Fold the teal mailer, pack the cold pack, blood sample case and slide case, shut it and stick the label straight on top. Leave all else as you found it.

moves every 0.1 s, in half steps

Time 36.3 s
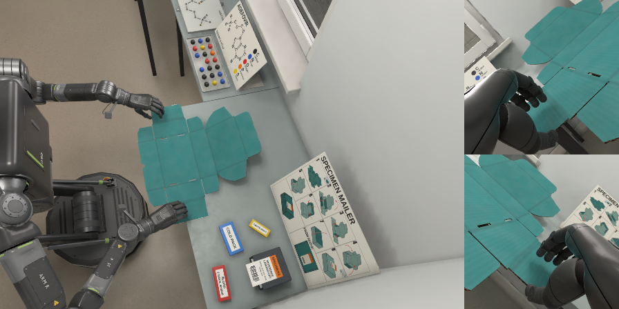C565 R474796322538588527572453552044t515517624i521577625m504577625r488577622l472580610e416730229 L444796429547588496412547507044t515483625i521424625m504423625r487423621l472421609e323774436

R527500506500496500500 L513500502500496500500
R525496507500496500500 L513498502500496500500
R514476504t499500500 L507478502
R503454500 L498454501
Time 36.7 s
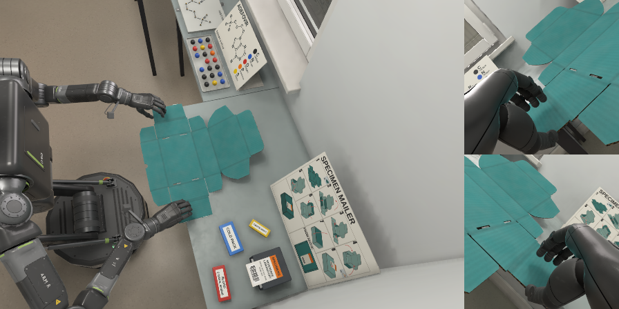C565 R478793323537588528570453553044t515517624i521577625m504577625r488577622l472579609e418730230 L446793429547588497412547504044t515483625i521424625m504423625r487423621l472421609e325776434

R496438498 L493438501
R493438498 L492438499
R494456500 L496456498
Re502482496
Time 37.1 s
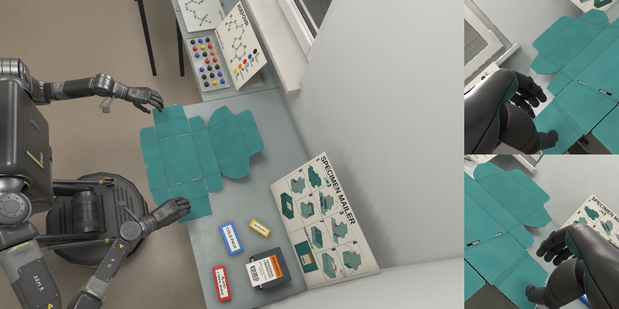C565 R477783322537588528570453553044t515517624i521577625m504577625r488577622l472579609e417724227 L444784428547588498412547504044t515483625i521424625m504423625r487423621l472421609e327775436

Le502502493
hold
hold
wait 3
R503498503 L501500502
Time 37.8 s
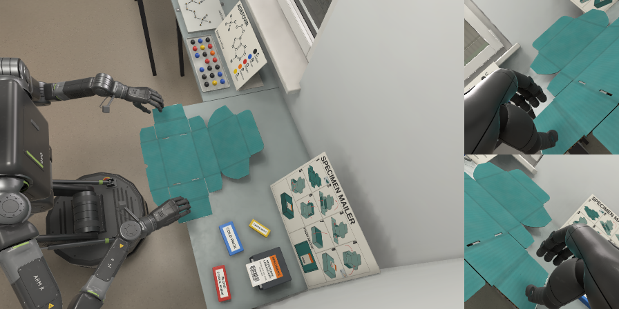C565 R477783322537588528570453553044t515517624i521577625m504577625r488577622l472579609e417723227 L444783428547588498412547504044t515483625i521424625m504423625r487423621l472421609e327776435

hold
hold
hold
hold
B508499501
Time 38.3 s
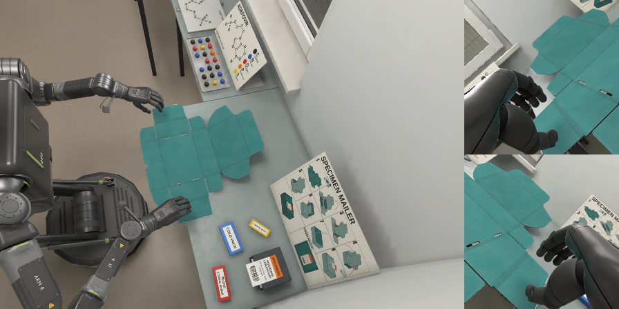C565 R477783323537588528570453553044t515517624i521577625m504577625r488577622l472579609e417723227 L445783429547588498412547504044t515483625i521424625m504423625r487423621l472421609e327776436

B522498503
L505502503 B537496506
B549495508
L508502503 B555495509
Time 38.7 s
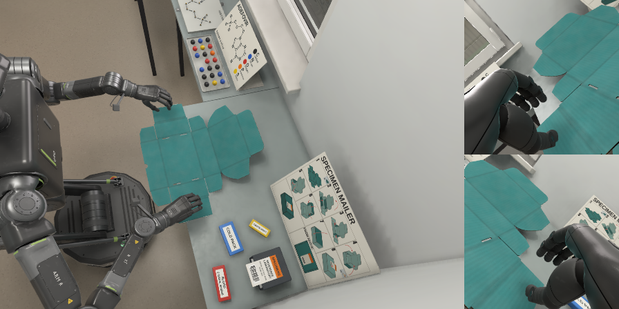C565 R491783327537588529570453554044t515517624i521577625m504577625r488577622l472579609e433723231 L456783432547588498412547503044t515483625i521424625m504423625r487423621l472421609e340776438

B553495508
B545495507
B532497505
B516499503
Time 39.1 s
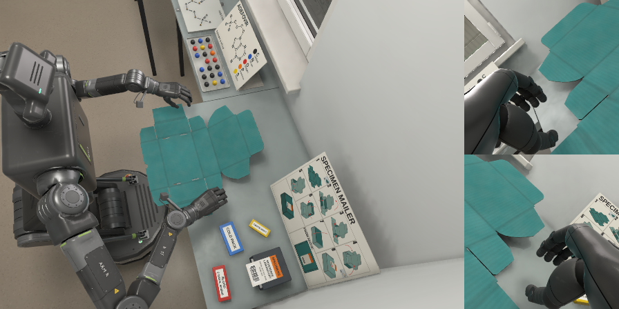C565 R512784333536589530569454556044t515517624i521577625m504577625r488577622l472579609e454723235 L475784438546589499411546501044t515483625i521424625m504423625r487423621l472421609e356775440

hold
hold
hold
hold
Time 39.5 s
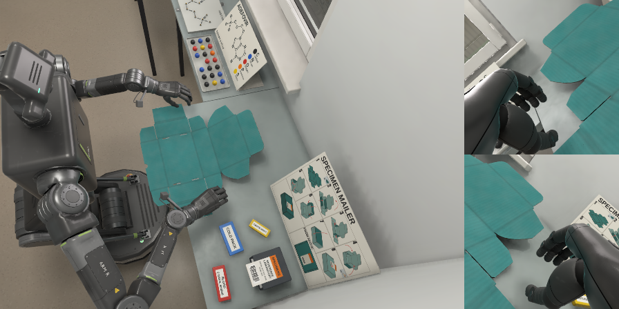C565 R511783333536588530568453556044t515517624i521577625m504577625r488577622l472579609e455723236 L474783438547588499412547501044t515483625i521424625m504423625r487423621l472421609e357775441

hold
hold
hold
hold
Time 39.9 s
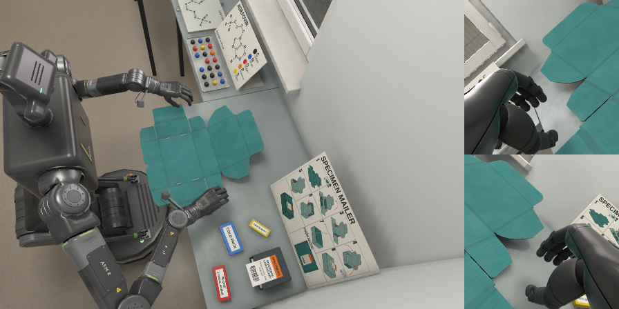C565 R512783333536588530568453556044t515517624i521577625m504577625r488577622l472579609e455723236 L475783438547588499412547501044t515483625i521424625m504423625r487423621l472421609e357775441

hold
Re493508498
Re486518496
Re480528496
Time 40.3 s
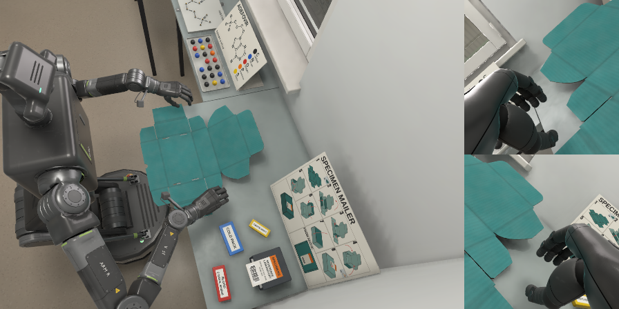C565 R512783333536588530568453556044t515517624i521577625m504577625r488577622l472579609e454725235 L475783438547588499412547501044t515483625i521424625m504423625r487423621l472421609e357775441

Re479530497
Re477530498
Re476532500
Re476534500
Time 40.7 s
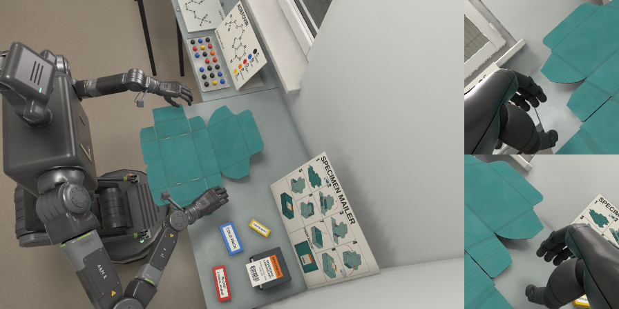C565 R512783333536588530568453556044t515517624i521577625m504577625r488577622l472579609e450730235 L475783438547588499412547501044t515483625i521424625m504423625r487423621l472421609e357775441

Re474536501
Re474536504
Re473538505
Re471540507
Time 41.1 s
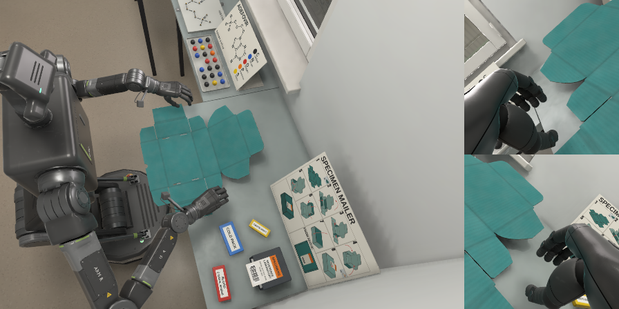C565 R512783333536588530568453556044t515517624i521577625m504577625r488577622l472579609e445737235 L475783438547588499412547501044t515483625i521424625m504423625r487423621l472421609e357775441

Re469542511
Re474534510
hold
hold
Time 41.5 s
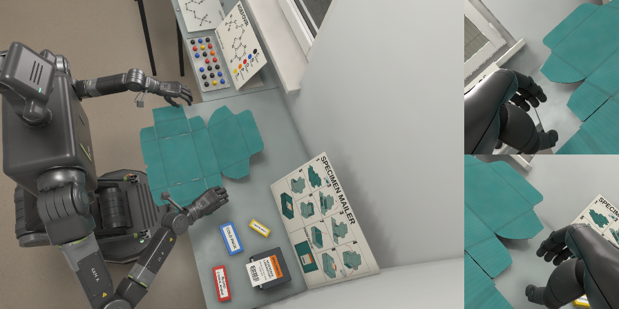C565 R511783333536588530568453556044t515517624i521577625m504577625r488577622l472579609e440744237 L475783438547588499412547501044t515483625i521424625m504423625r487423621l472421609e357775441

hold
R507494505507504515500t500498500i500502500m500502500r500502500l500502500 L494502481507512499500t500503500i500497500m500497500r500497500l500497500
R512488505514506528500t500497500l500503500 L486502459514526498500m500498500
R517484507519508537500t500495500i500504500m500504500r500504500l500504500 L482502446517534498500t500506500i500495500m500495500r500494500l500494500
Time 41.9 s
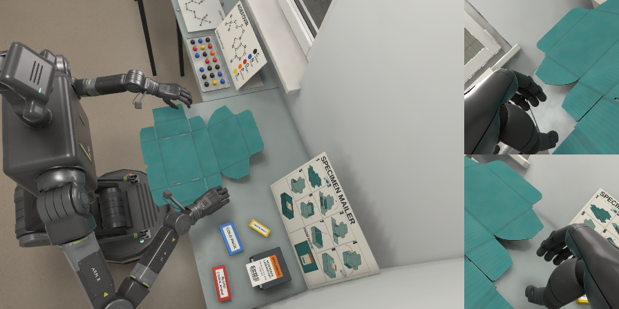C565 R512782334529590533574457553047t515516624i521578625m504578625r488579621l472581609e443742237 L474784434547588500412547510048t515484625i521421625m504421625r487421621l472419610e355774443

R517484507517508538500t500498500i500502500m500502500r500502500l500502500 L482504446517534498500t500502500i500498500m500498500r500498500l500498500
R517486507517510538500t501495500i500505500m500505500r500505500l500504500 L482504446519532497500t500506500i500494500m500494500r500494500l501497500
R515486505519510537500t501498500i500502500m500502500r500502500l500502500 L482504446520532499500t500502500i500498500m500498500r500499500l500499500
R514486507520510538500t500495500i500505500m500505500r500505500l501503501 L484502445519534497500t500507500i500493500m500493500r500494500l500493499
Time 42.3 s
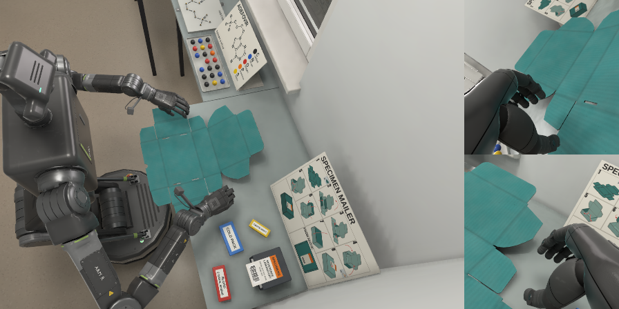C565 R514780335511590541584470544055t515512625i521582625m504582625r488583622l472585609e449737237 L470784425549587500417546532057t515489625i521417625m504417625r487416622l473415610e354769450

R514486507520508538500t500498500i500502500m500502500r500502500l500502500 L482502446517534498500t500502500i500498500m500498500r500498500l500497500
R517486507517508538500t500494500i500505500m500505500r500505500l501503500 L484504448517534498500t500507500i500494500m500494500r500493500l501497499
R515488505517510538500t500497500i500502500m500502500r500502500l500501499 L482502446517534498500t500503500i500498500m500498500r500497500l500499500
R514488507519510537500t500494500i500506500m500506500r500506500l499507498 L484504448519534497500t500508500i500493500m500493500r500493500l500493497
